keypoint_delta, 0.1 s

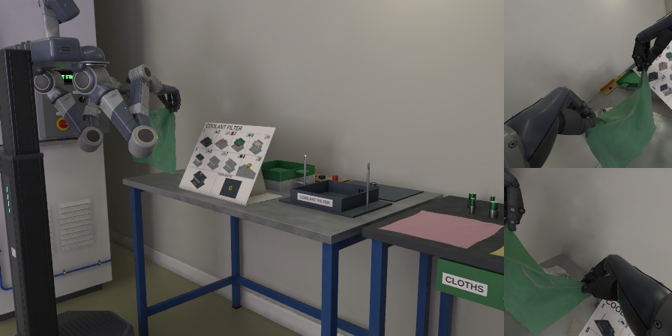R -346 87 1977, 16 90 40, 51 -42 75, 0, tips 15 44 125, 22 55 127, 6 52 126, -12 47 122, -28 49 109. L -499 87 2138, 46 88 -6, -86 43 -29, 0, tips 15 -40 125, 22 -51 126, 3 -48 126, -12 -47 122, -27 -49 109. Base. Camera 1270, 0 17 99, 100 1 0

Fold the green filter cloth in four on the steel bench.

R500500500t508548471i497471486m499485492r500500500l500500500 L500500500t507453470i496528486m503513492r500499500l500500500
